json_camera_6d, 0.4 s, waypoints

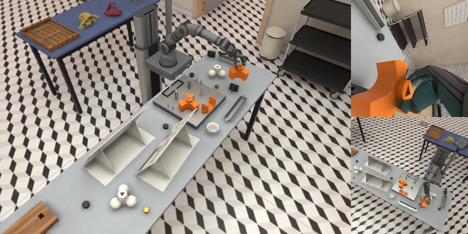R 446 -345 1805, 26 88 39, 84 -41 36, 39, tips 12 14 104, 20 68 105, 6 63 105. Base. Camera 1334, 1 -66 -75
{"arm": {"position": [0.446, -0.345, 1.805], "rotation": [-0.479, -0.237, 0.845, 0.839, -0.406, 0.362], "gripper": 0.039, "thumb": [0.012, 0.014, 0.104], "index": [0.020, 0.068, 0.105], "middle": [0.006, 0.063, 0.105]}, "base": [0.000, 0.000, 0.000]}

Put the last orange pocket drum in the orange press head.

{"arm": {"position": [0.388, -0.333, 1.755], "rotation": [-0.522, -0.216, 0.825, 0.807, -0.440, 0.394], "gripper": 0.025, "thumb": [0.015, 0.038, 0.098], "index": [0.019, 0.055, 0.103], "middle": [0.005, 0.050, 0.101]}, "base": [0.000, 0.000, 0.000]}
